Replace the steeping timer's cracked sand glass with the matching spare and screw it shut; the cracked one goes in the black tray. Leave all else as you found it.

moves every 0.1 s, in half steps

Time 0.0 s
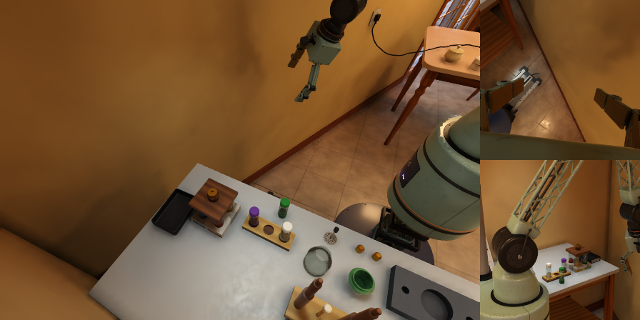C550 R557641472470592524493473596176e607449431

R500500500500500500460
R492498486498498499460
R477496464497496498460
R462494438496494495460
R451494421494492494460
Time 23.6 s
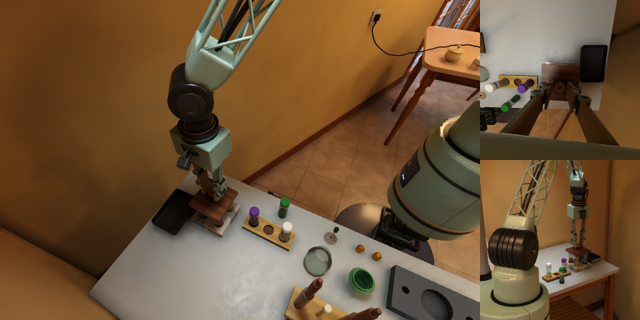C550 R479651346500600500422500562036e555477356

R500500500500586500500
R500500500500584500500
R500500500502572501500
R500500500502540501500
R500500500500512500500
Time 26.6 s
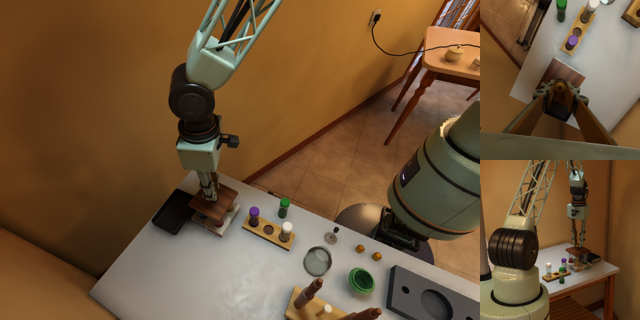C550 R479651346500600500497500400029e555476356

R500502500500418500500
R500502500500418500500
R500502500500418500500
R500502500500418500500
R500502500500416500500
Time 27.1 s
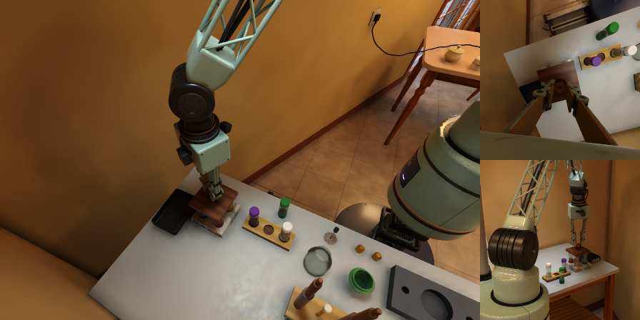C550 R479650346500600500566500424029e555476356

R500502500500416500500
R500502500500418500500
R500502500500418500500
R500502500500416500500
R500502500500416500500
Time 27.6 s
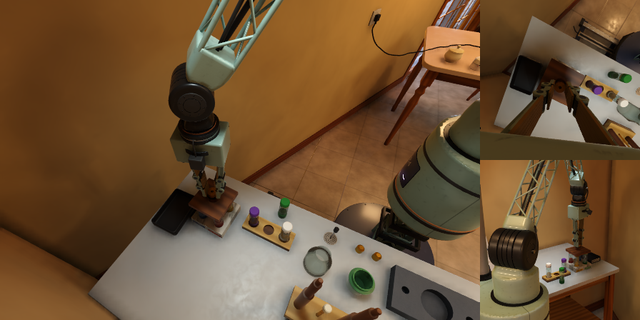C550 R479650346500600500600500491029e555476356

R500502500500418500500
R500502500500418500500
R500502500500418500500
R500502500500416500500
R500502500500416500500
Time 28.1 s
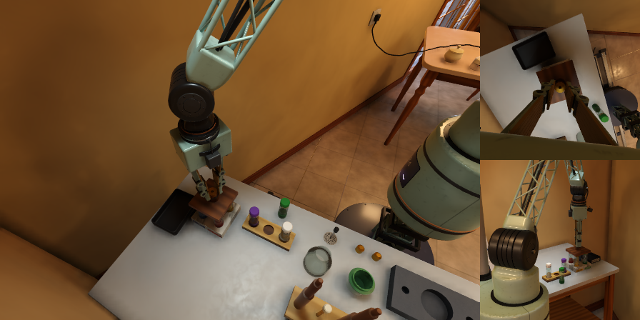C550 R479650346500600500579500561029e555476356

R500502500500416500500
R500502500500418500500
R500502500500418500500
R500502500500426500500
R500500500500442500500
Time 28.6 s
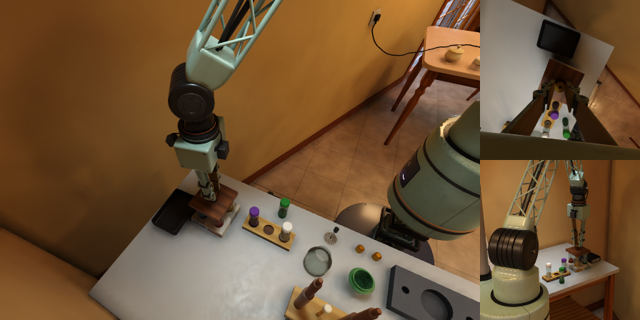C550 R479650346500600500520500598029e555476355

R500500500500464500500
hold
hold
hold
R500500500500500500510
R500500500500500500508
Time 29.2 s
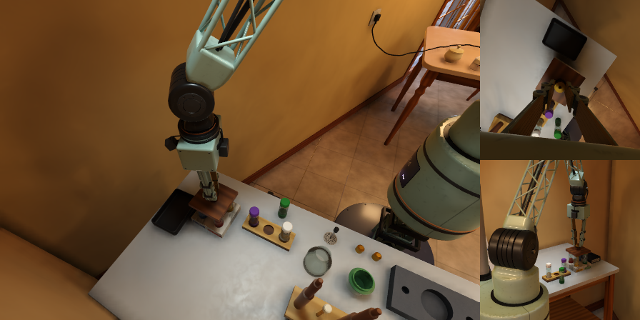C550 R479650346500600500509500600029e555476355

hold
hold
R500500500500518500500
R500500500500552500500
R500500500500578500500
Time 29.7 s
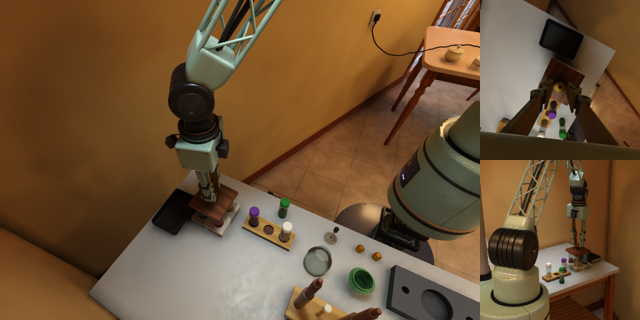C550 R479650346500600500525500597037e555476355

R500500500500586500500
R500500500500586500500
R500500500500586500500
R500500500500586500500
R500500500500586500500
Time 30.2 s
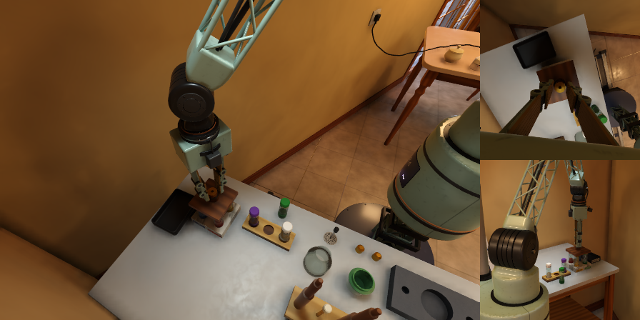C550 R479650346500600500586500551037e555476356

R500500500500586500500
R500500500500584500500
R500500500500584500500
R500500500500586500500
R500500500500586500500
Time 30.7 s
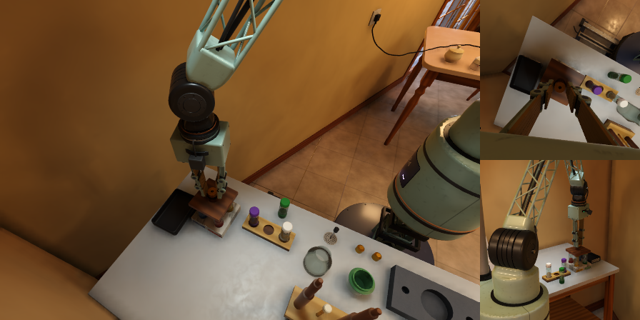C550 R479650346500600500597500476037e555476356

R500500500500586500500
R500500500500586500500
R500500500500586500500
R500500500500584500500
R500500500500584500500
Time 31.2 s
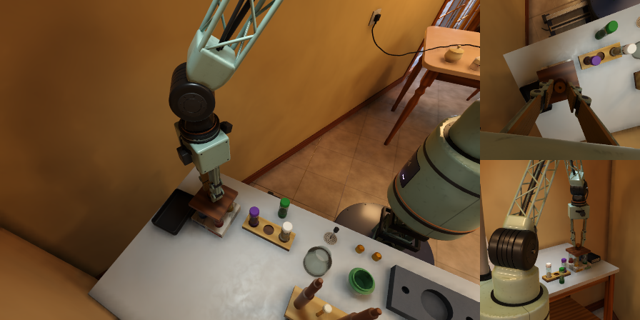C550 R479650346500600500558500418037e555476356

R500500500500586500500
R500500500500586500500
R500500500500586500500
R500500500500584500500
R500500500500586500500
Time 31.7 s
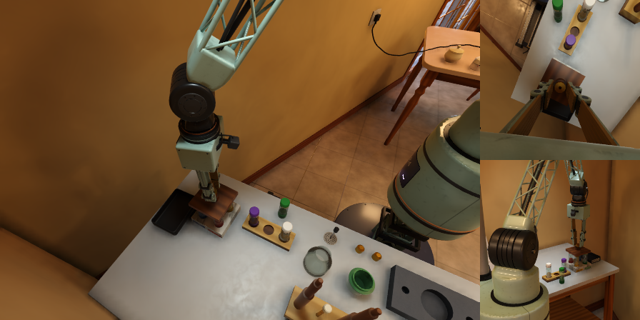C550 R479650346500600500476500403037e555476356

R500500500500586500500
R500500500500586500500
R500500500500584500500
R500500500500584500500
R500500500500586500500
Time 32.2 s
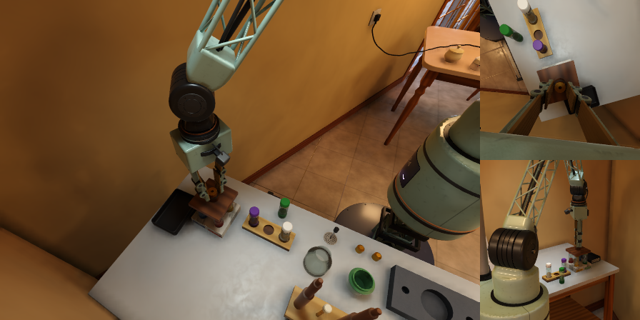C550 R479650346500600500415500447037e555476355

R500500500500586500500
R500500500500586500500
R500500500500586500500
R500500500500586500500
R500500500500586500500
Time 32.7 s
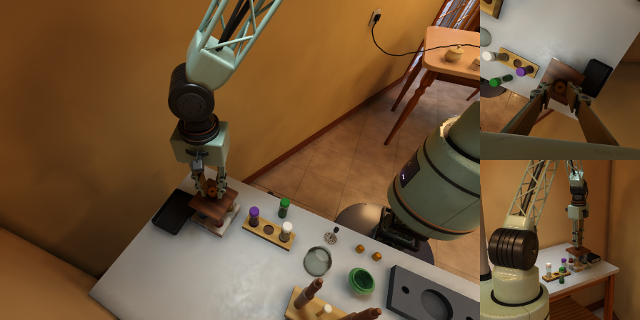C550 R479650346500600500403500523037e555476355

R500500500500586500500
R500500500499586502500
R500500500499584502500
R500500500500584500500
R498500499500580500500
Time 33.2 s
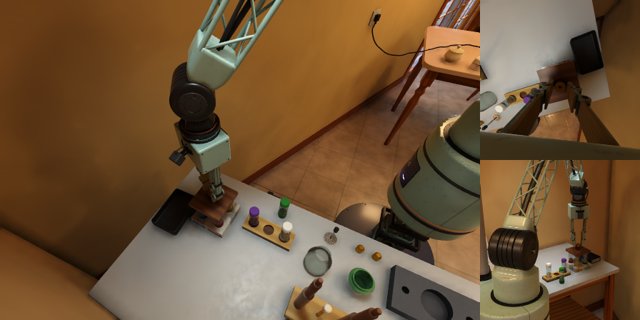C550 R479650346500600500441500580037e555476356

R500500500500552500500
hold
hold
R498500499500498500463
hold
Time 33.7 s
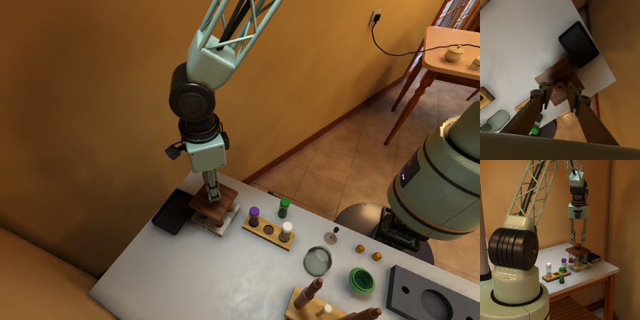C550 R479650346500600500468500595037e555476356

R500500500
hold
hold
hold
R500500500500494500500
R500500500500466500500
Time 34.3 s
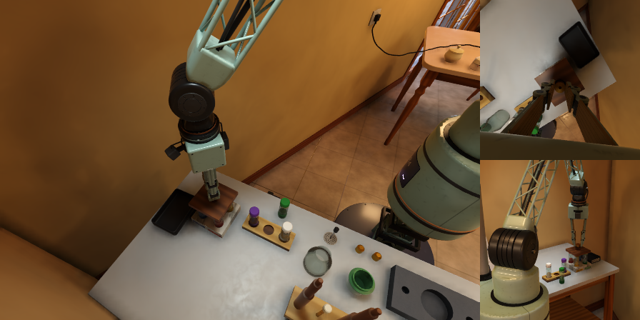C550 R479650346500600500466500594029e555476356

R500500500500436500500
R500500500500420500500
R500500500500418500500
R500500500500418500500
R500500500500416500500
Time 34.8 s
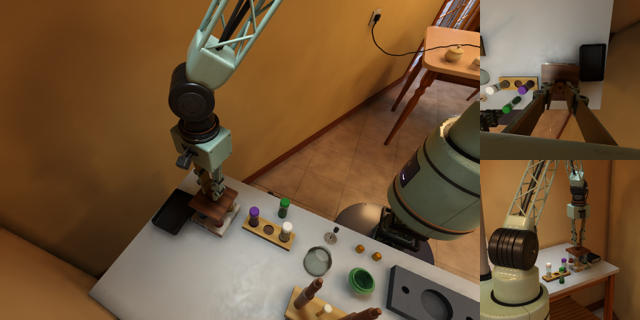C550 R479650346500600500415500553029e555476356

R500500500500418500500
R500500500500418500500
R499500502500418500500
R499500502500416500500
R499500502500416500500
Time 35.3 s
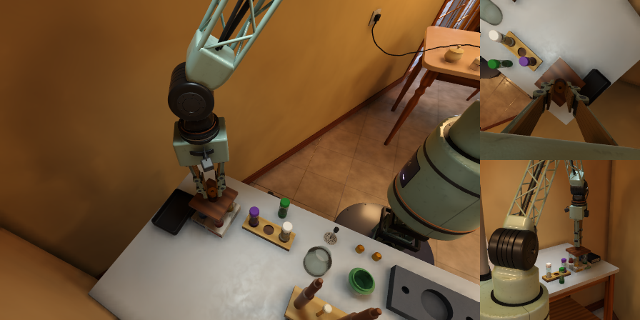C550 R479650346500600500402500480029e555476356

R500500500502418501500
R500502500502418501500
R499502502500418500500
R499502502500416500500
R499502502500418500500
